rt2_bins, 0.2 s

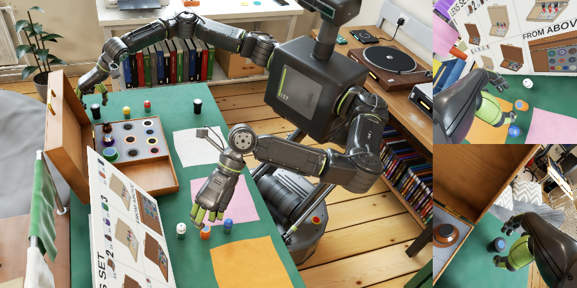R 625 -476 843, 0 0 -100, 92 -40 0, 52, tips 14 13 124, 24 80 125, 6 81 126, -10 40 66, -21 40 59. L 627 154 889, 0 -1 -100, -96 -28 0, 50, tips 15 -14 124, 24 -79 126, 6 -79 125, -10 -40 66, -21 -39 59. Base. Camera 991 526 1635, -51 -51 -69, -76 65 8

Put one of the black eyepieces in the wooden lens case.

0 128 128 123 128 128 128 115 128 128 128 128 128 128 128 128 128 128 128 128 128 128 128 128 128 128 128 128 128 124 128 128 128 128 128 128 128 128 128 128 128 128 128 128 128 128 128 128
